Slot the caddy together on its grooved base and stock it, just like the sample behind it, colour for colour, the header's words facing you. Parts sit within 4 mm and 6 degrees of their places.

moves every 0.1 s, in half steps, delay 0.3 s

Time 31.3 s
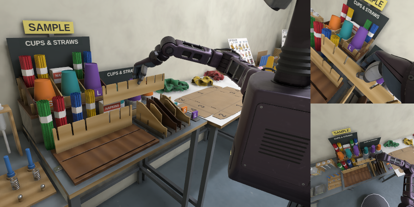C523 R481564453479597486417490555001t513532604i518547606m503544605r490540603l476542592e574537456

R449534401
R449546409t499509497i499493497m501499499r500499499
R449560419e422522471
R452578431e433532472
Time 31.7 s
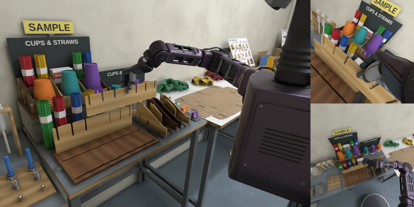C523 R471568432479597486417490555001t513532604i518547606m503544605r490540603l476542592e559538453

R459588449
R473584469
R485568484
R496540492
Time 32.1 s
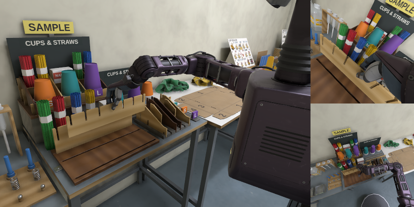C523 R460582417480597486417491555001t513532604i517546605m504544605r490541602l476542592e545544448

R501514496
hold
R501498498
hold
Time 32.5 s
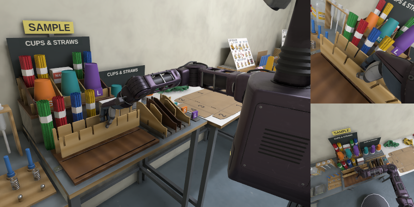C523 R457594414479597485417490554001t513532604i517546605m504544605r490541602l476542592e542550446

hold
R501506498500502500500
R501514498498504499500
R501524498
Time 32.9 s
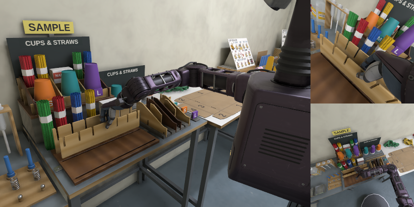C523 R457594414479597485417490554001t513532604i517546605m504544605r490541602l476542592e542550446

R501528498
R501520498e498502499
Re500498500
hold
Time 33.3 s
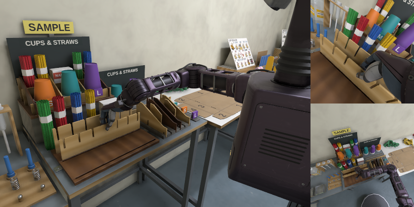C523 R457599414480597485418491556001t513532604i517546605m504544605r490541602l476542592e542553446

hold
hold
hold
Rt501507498i500496499m500499500
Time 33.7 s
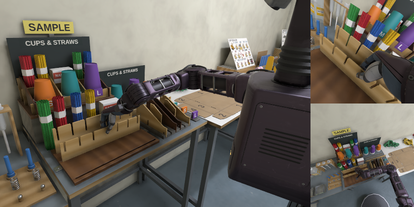C523 R457600414480597485418491556001t513532604i517546605m504544605r490541602l476542592e542553445

R501496498t500502499i500499499m500499500r500499500
Rt500499500i500501500m500501500r500501500l500501500
R500492497t500497500i500503500m500503500r500504500l500504500
R501474496t500495500i500505500m500506500r500506501l500504500
R501456498t500489500i500511500m500513500r500519501l499514500
R506442512t500491500i500509500r500515499l500512500
